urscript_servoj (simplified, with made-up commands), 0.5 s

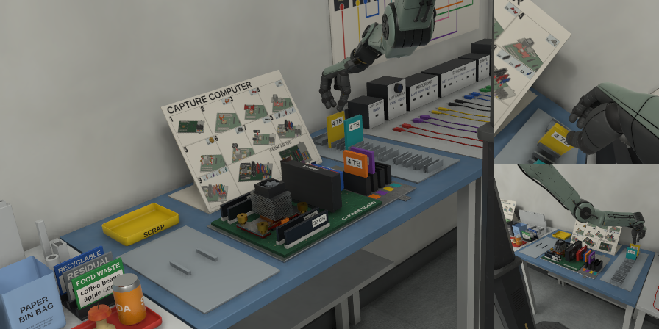R joints 39 35 46 36 -48 -54, 705 -356 938, 16 0 -99, 99 -2 16, 17, tips 20 38 149, 31 74 150, 8 74 150, -13 48 80. Torso joints 828. Base. Camera -603 1010 1493, 74 -57 -36, -64 -76 -11
servoj([0.6739, 0.6129, 0.8083, 0.6359, -0.8367, -0.9458])
rq_move(217)
set_thumb([0.020, 0.038, 0.149])
set_index([0.031, 0.074, 0.150])
set_middle([0.008, 0.074, 0.150])
set_ring([-0.013, 0.048, 0.080])
set_torso([0.828])
set_base([0.000, 0.000, 0.0000])

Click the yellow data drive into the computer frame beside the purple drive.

servoj([0.6776, 0.6583, 0.6405, 0.7342, -0.7492, -1.0842])
set_middle([0.008, 0.075, 0.150])
set_base([0.000, 0.000, 0.0001])
